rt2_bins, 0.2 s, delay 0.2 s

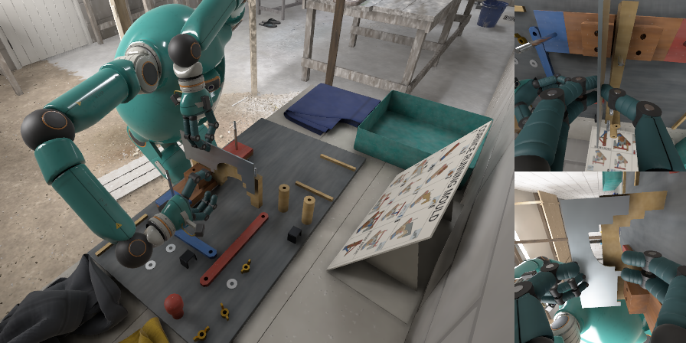R 410 -386 126, 15 99 -1, -1 0 -100, 48, tips 0 -33 130, 12 32 131, -12 32 131. L 342 -305 175, 19 -12 -97, 15 98 -10, 0, tips 0 7 144, 12 -7 146, -12 -7 146. Base. Camera 785 -827 686, -36 65 -67, 88 47 -2

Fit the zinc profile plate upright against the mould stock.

0 128 128 128 128 128 128 158 128 128 128 128 128 128 128 128 128 131 134 123 126 128 125 255 128 128 128 128 128 128 128 128 128 128 128 128
